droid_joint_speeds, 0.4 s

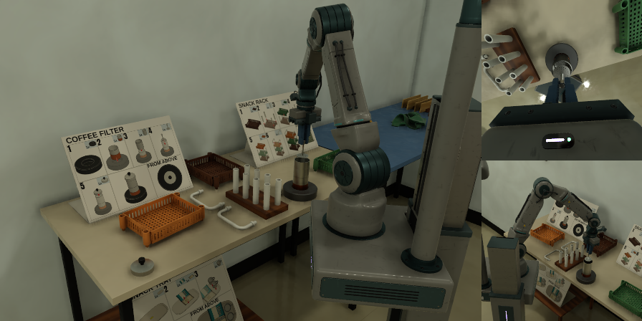R joints 53 23 -24 110 12 50 -29, 196 -439 997, 0 1 -100, -81 -58 0, 11. Torso joints 532. Base. Camera 239 986 1494, 12 -92 -38, -99 -14 1

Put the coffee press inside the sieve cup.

[0.04, 0.13, 0.04, 0.06, 0.08, -0.18, -0.06, 1.00, 0.000, 0.000, 0.000, 0.000]
